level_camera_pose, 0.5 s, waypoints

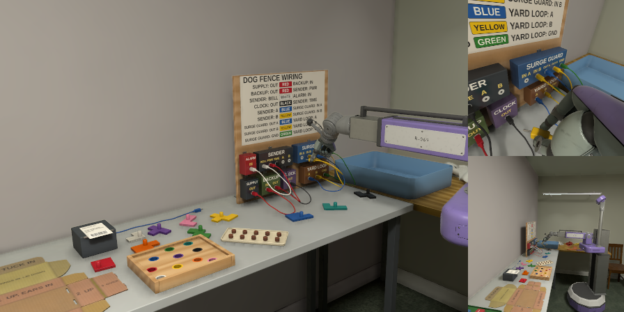R 318 423 1742, -46 86 22, 48 4 88, 0, tips 16 37 122, 16 60 122, 7 32 69, -8 29 64, -17 31 57. Base. Camera 626, -1 22 97, 100 3 0
R579606685454586522548504588000t500500500i500500500m500500500r500500500l500500500 B500500500

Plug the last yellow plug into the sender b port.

R579612697466586537578504562000t501515494i502487497m500500501r499500499l500500501
